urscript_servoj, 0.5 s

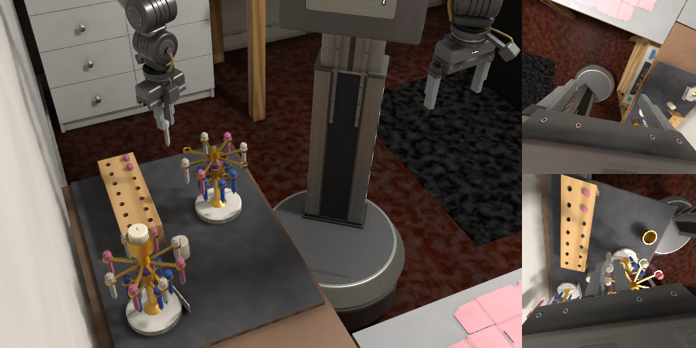R joints 107 56 -119 121 -73 1 88, 431 -378 265, 0 -1 -100, -90 43 0, 17. L joints 140 34 -126 128 -62 29 -139, 419 249 443, 0 0 -100, 67 -74 0, 110. Torso joints 816. Base. Camera 1465 125 1116, -72 -19 -67, -25 97 0
servoj([1.8759, 0.9748, -2.0697, 2.1085, -1.2804, 0.0196, 1.5425]) # right
rq_move(216) # right
servoj([2.4373, 0.5908, -2.1910, 2.2301, -1.0814, 0.5029, -2.4327]) # left
rq_move(0) # left
set_torso([0.816])
set_base([0.000, 0.000, 0.0000])

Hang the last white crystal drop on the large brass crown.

servoj([1.9028, 0.6354, -2.0333, 2.0368, -1.2228, 0.1236, 1.8083]) # right
rq_move(234) # right
servoj([2.4407, 0.5930, -2.1908, 2.2297, -1.0826, 0.5065, -2.4348]) # left
set_torso([0.815])
